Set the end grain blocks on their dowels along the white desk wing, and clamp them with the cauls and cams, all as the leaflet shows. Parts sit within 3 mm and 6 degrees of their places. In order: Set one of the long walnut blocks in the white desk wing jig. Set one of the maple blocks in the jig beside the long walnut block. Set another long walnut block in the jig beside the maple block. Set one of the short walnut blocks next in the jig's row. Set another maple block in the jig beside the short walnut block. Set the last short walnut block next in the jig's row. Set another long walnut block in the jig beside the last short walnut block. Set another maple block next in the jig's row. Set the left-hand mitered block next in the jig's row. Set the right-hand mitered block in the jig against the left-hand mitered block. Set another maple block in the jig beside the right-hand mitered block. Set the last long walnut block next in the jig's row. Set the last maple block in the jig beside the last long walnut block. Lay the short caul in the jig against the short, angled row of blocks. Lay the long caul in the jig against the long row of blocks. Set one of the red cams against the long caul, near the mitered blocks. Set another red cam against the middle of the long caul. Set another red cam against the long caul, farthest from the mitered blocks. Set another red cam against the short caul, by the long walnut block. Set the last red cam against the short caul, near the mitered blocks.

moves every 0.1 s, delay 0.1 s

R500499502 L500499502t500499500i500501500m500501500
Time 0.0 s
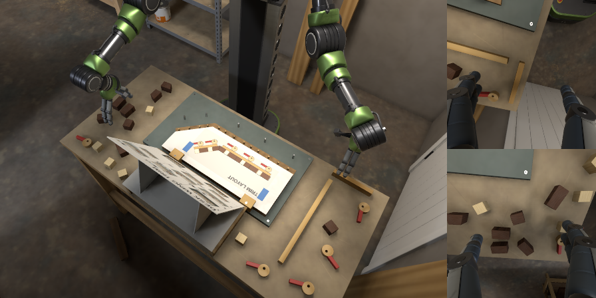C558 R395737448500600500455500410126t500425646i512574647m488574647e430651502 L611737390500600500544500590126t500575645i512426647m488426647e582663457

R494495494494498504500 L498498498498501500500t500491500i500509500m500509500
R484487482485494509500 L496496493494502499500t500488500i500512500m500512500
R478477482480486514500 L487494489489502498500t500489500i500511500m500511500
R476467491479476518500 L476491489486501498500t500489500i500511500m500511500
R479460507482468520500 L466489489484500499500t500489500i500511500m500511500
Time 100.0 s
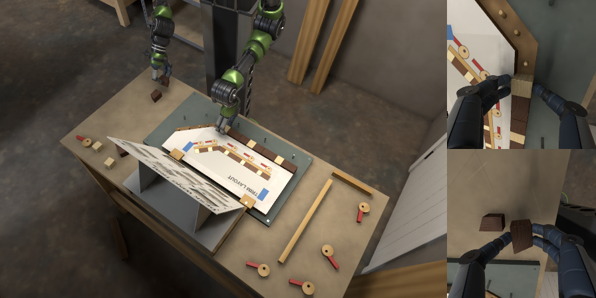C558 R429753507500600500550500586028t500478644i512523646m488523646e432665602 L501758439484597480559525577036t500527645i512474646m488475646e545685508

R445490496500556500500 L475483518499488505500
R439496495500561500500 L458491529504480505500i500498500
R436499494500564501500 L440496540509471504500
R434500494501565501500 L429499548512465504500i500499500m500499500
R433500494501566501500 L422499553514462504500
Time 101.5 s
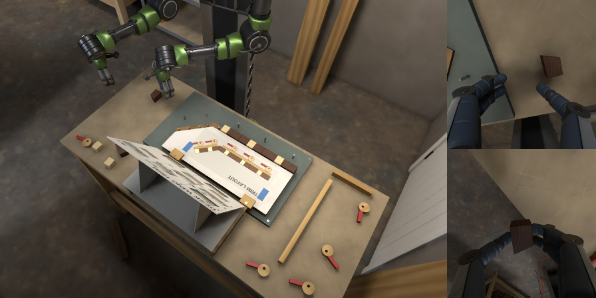C558 R368748502500600499529499404028t500478644i512523646m488523646e437686543 L432752487497600493442504581049t500533646i512468646m488467647e528686492

L474501520506476500500
R501499500 L486500511503484500500
L493500506502490500500
L496500503501494500500
hold
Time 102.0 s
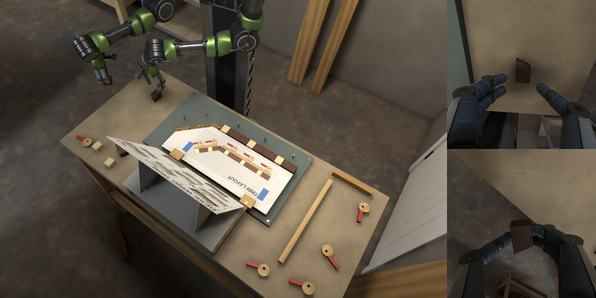C558 R367748502500600500517500402028t500478644i512523646m488523646e435686541 L421753495500600499419501559049t500533646i512468646m488467647e520685492

hold
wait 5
R502499501 L502499500
hold
L503499501
hold
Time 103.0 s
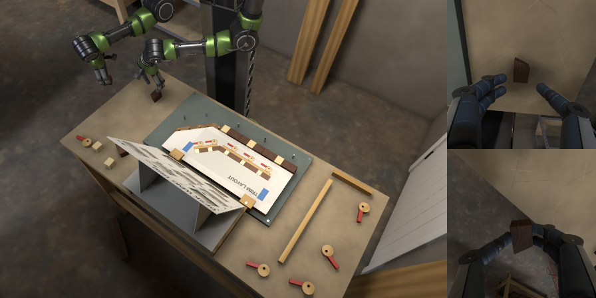C558 R367748502500600500517500402028t500478644i512523646m488523646e435686541 L420753495500600500418500557049t500533646i512468646m488467647e520685492

hold
hold
Rt500525490i500476491m500476491
L501500500
L501502499
L500505499
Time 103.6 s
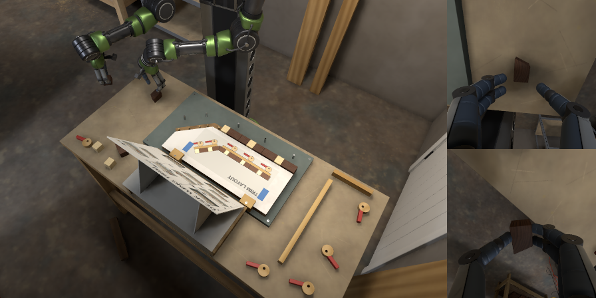C558 R367748502500600500517500402028t500478644i512522646m488522646e435686541 L420753496500600500418500557049t500533646i512468646m488467647e520685493

L500513498
L501522498
L501529499500500501500
L501530500
L501525500499500501500
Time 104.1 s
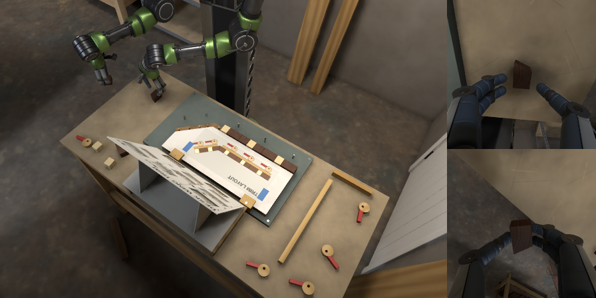C558 R367748502500600500517500402028t500478644i512522646m488522646e435686541 L420760495500600500418500557049t500533646i512468646m488467647e519685492

L501517500t500496500i500504500m500504500
Lt500488500i500512500m500512500
L501505501t500488500m500512500
Lt500496499i500503499m500503499
Lt500487495i500510497m500510497
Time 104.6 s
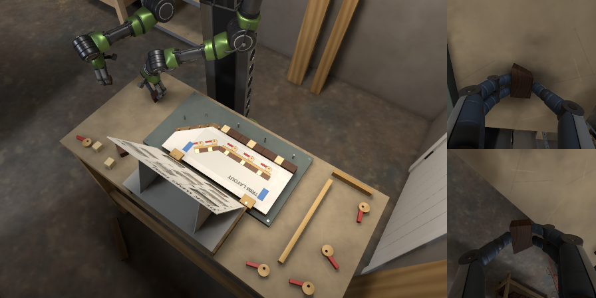C558 R367748502500600500517500402028t500478644i512522646m488522646e435686541 L420766495500600500418500557031t500524646i512476647m488476647e517685492

Lt500479491i500517494m500517494
Lt500473488i500522493m500522493
Lt500473488i500523492m500523492
L502499500
L502495500
L502489500
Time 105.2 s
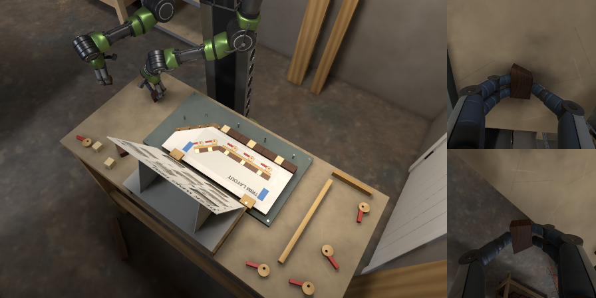C558 R367748502500600500517500402028t500478644i512522646m488522646e435686541 L420766495500600499418500557028t500522644i512477646m488477646e517685492

L502475500
L503461499500502500500
L512454493500508500500
L524456485500517500500
L544468473500531500500
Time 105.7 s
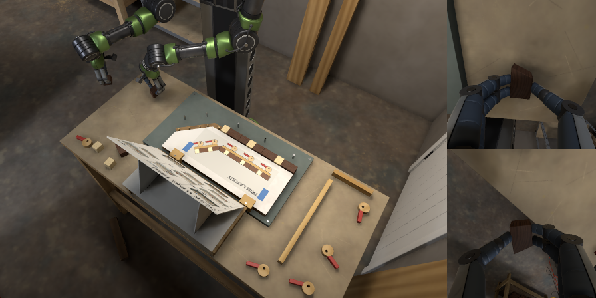C558 R367748502500600500517500402028t500478644i512522646m488522646e435686541 L421756494500600499419500559028t500522644i512477646m488477646e520685492

R502498500 L560480463500544500500
R507498498500501500500 L573491455500554500500
R513498493499501501500 L578496451500559500500
R523499479496502504500 L576498447499560502500
R533499461491502507500 L569498442495558504500
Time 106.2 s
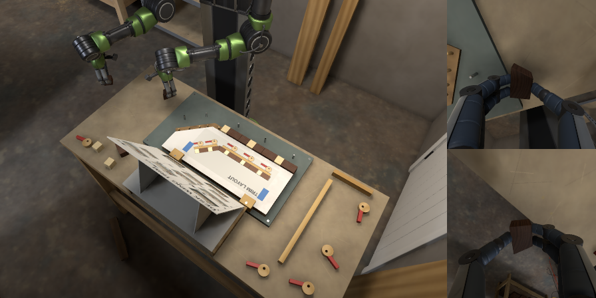C558 R368748502500600500517500401028t500478644i512522646m488522646e435686541 L442748480499600499461501592028t500522644i512477646m488477646e531686492

R547499443486503508500 L553499431487555509500
R559499431481505508500 L540499420478553513500
R569499426479508505500 L540501415473557511500
R576499427479511501500 L548501416471562505500
R583500432480515495500 L566500428475566494500
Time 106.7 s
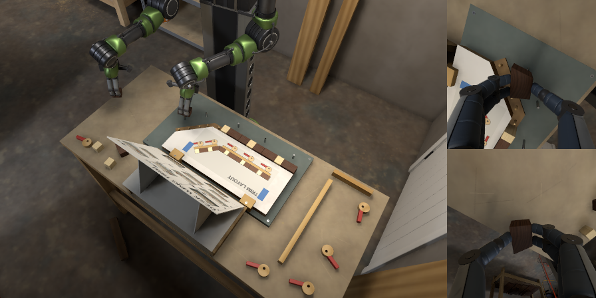C558 R384748481490598484513485402028t500477644i512522646m488522646e438686545 L461748453481597486531519593028t500522644i512477646m488477646e537686495

R589500438483517491500 L583499442481568484500
R597500445487520487500 L603498462493566475500
R604499452491523484500 L618499481504561469500
R609499461497524482500 L621500490510556469500
R611498469503523482500 L616500490512554474500
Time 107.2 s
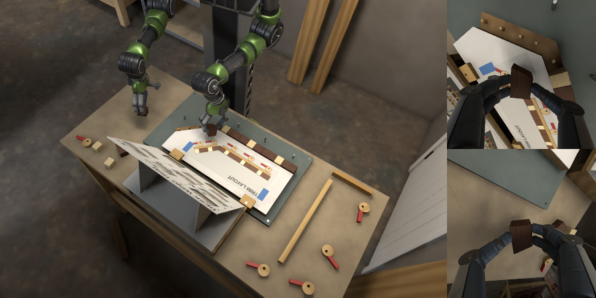C558 R418748456492594466488465407028t500477644i512522646m488522646e437686543 L492748431480597484592524531028t500522644i512477646m488477646e541686501

R609499479509521483500 L605500480509555482500
R606499487513518486500 L593500469505558489500
R599499494517515490500 L581500464501560493500
R593500498519512494500 L568499465499561496500
R584500501520509497500 L553499471497555497500
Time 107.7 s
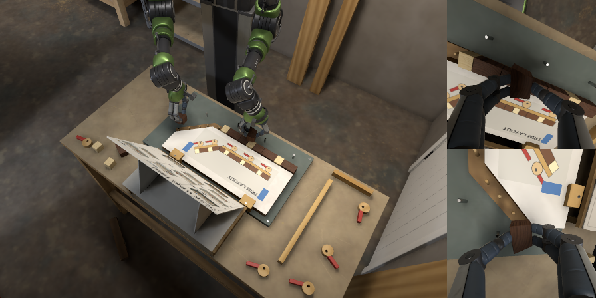C558 R458748447501597476457479412028t500477644i512522646m488522646e438686530 L531748422497600502592504461028t500522644i512477646m488477646e541685511

R576501503519507500500 L539498478496546498500
R567501498515508501500 L525498486496532498500
R558501492510511500500 L513499493497519498500t500474489i500523491m500523491
R544501490505511500500 L506499497
R528500492502508499500
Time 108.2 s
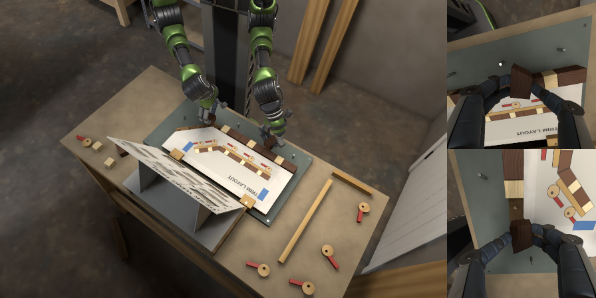C558 R487749446499600498447498415028t500477644i512522646m488522646e448681512 L546748414500600501557501418028t500522644i512477646m488477646e536684514

hold
R505499499500502499500
hold
hold
hold
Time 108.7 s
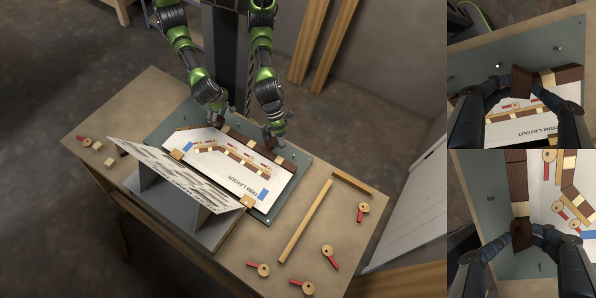C558 R494749444500600500441500419028t500477644i512522646m488522646e451679508 L546748414501600500554500416028t500522644i512477646m488477646e535684515

hold
hold
L498499502
R498499502
hold
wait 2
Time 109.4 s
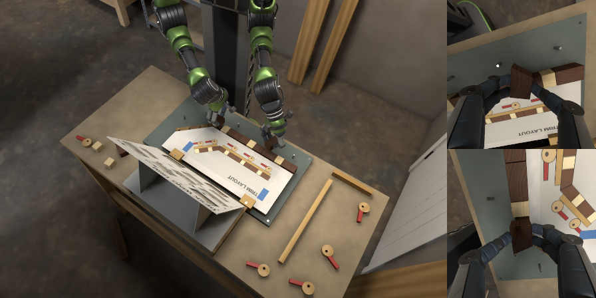C558 R494749444500600500441500419028t500477644i512522646m488522646e451679508 L546748414501600500554500416028t500522644i512477646m488477646e536684515

hold
R499503502499500501500
R499506503498500502500
R499511504
R499513503
R500513501
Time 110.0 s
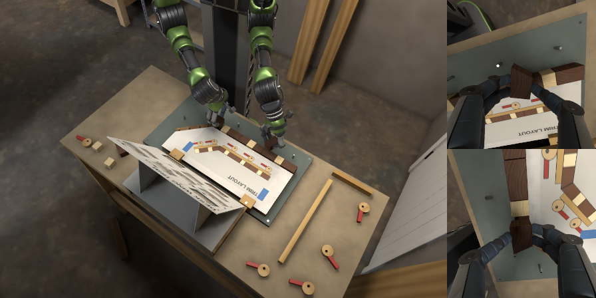C558 R494751444499600499441498419028t500477644i512522646m488522646e451679509 L546748414501600500554500416028t500522644i512477646m488477646e536684515

R501512499
R501510499
R500508499
R499506500
R499505500
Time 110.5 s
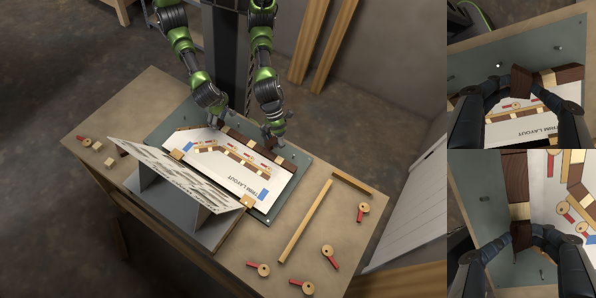C558 R494756444498600499441498419028t500477644i512522646m488522646e452678508 L546748414501600500554500416028t500522644i512477646m488477646e536684515

R499505501
R499506501
R499505502
R499505502 Lt500475490i500524491m500524491
hold
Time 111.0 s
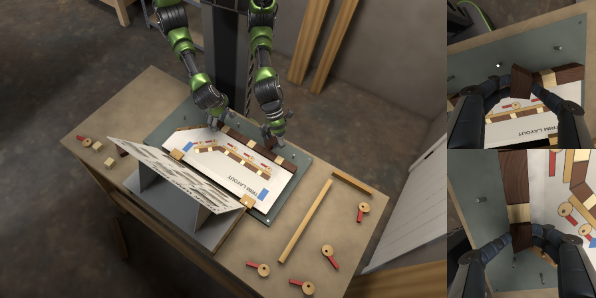C558 R494758444498600499441498419028t500477644i512522646m488522646e452678507 L546748414501600500554500416028t500522644i512477646m488477646e536684515

hold
hold
hold
Rt500513496i500488496m500488496
Rt500499500i500499500m500499500
Rt500499500i500501500m500501500
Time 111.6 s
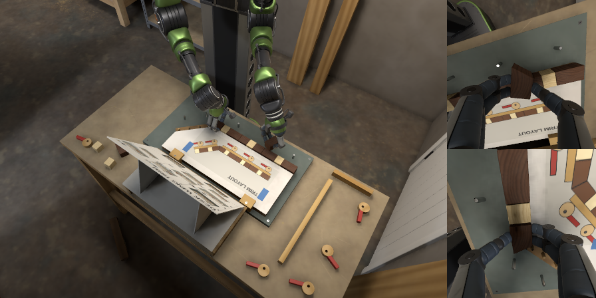C558 R494759444498600499441498420028t500477644i512522646m488522646e452678507 L546748414501600500554500416028t500522644i512478646m488478646e536684515

R499496501t500498500i500503500m500503500
R499488501t500498500i500504500m500504500
R499479501500499500500t500494500i500507500m500508500 L498499502
R493476500500495500500t500493500i500507500 L495499504500501500500
R485480497499490501500t500495501 L487499508500502500500
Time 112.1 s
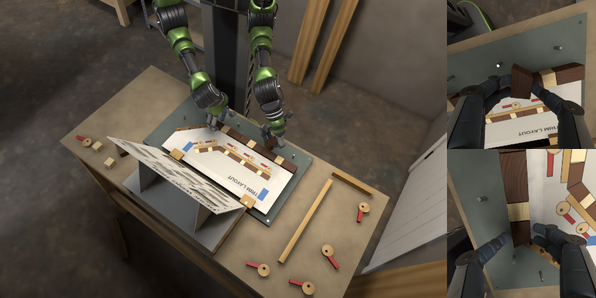C558 R494755444498600499441498419040t500471645i512528646m488528646e451678507 L546748414501600500554500416028t500522644i512478646m488478646e536684515

R467486485494479501500t500497501i500503501 L470499516500505500500
R451491472488467502500 L451499525500508500500
R433493458481454504500 L433499535500511500500
R421493453479444507500 L422499541500513501500
R410495461484436512500 L416499544500514501500
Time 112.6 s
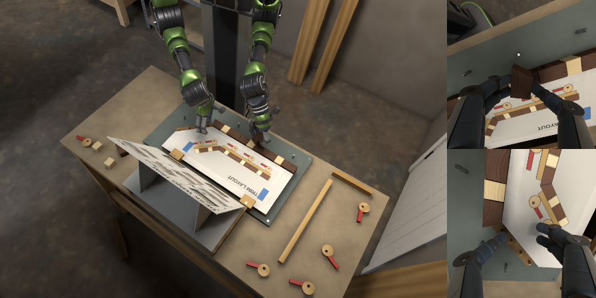C558 R478751434499599485474485405048t500467646i512532647m488532646e448679507 L531748421501600500547499412028t500522644i512478646m488478646e541683520

R402497477493431517500 L414499545500514501500
R396501502506432520500 L414500545500514501500
R394504521516436521500 L416500544501514501500
R395504523517440521500 L423501541501514501500
R398502515513441519500 L433502536501514501500
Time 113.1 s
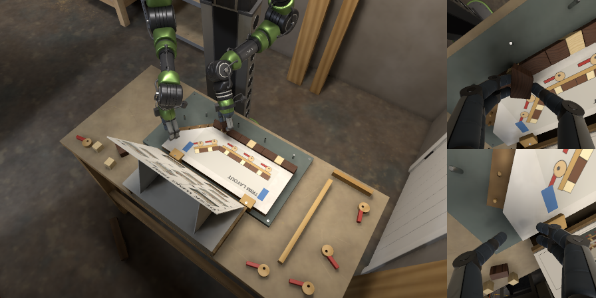C558 R441751429498598481558486420048t500467646i512532647m488532646e442680510 L499748437501600499530499404028t500522644i512478646m488478646e556682514

R400501503508440516500 L448502528501512501500
R401499495505438515500 L463503521501510501500
R401499490503437515500 L477502513501507501500
R402499489502437515500 L488501508
R406499487502437515500
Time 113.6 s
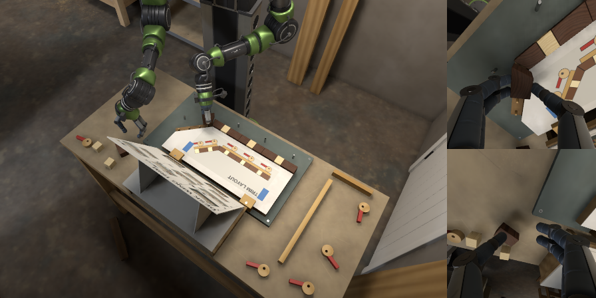C558 R403751429492599486599506486048t500467646i512532647m488532646e435683518 L482749446501600500516500401028t500522644i512478646m488478646e555684504

R412499488502437515500
R426498489502441515500
R439498492501446514500
R455497494500456513500
R469497496499467510500
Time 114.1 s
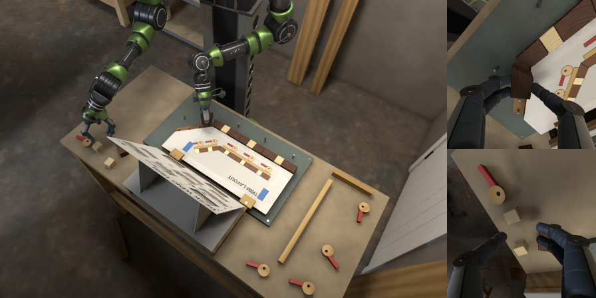C558 R373752425488598483578519560048t500467646i512532647m488532646e428684523 L481749447500600500515500401028t500522644i512478646m488478646e554684503

R482497497499478508500
R490498498499486505500
hold
R498499500500496501500
hold
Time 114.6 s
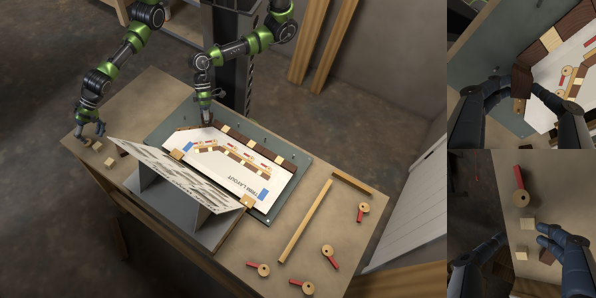C558 R367751424485597479557525578048t500467646i512532647m488532646e426684523 L481749447500600500515500401028t500522644i512478646m488478646e554684503

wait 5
L501500500
R501499501
hold
L501500501
hold
hold
R501502500 L502502501
R502507499 L502505502501500499500
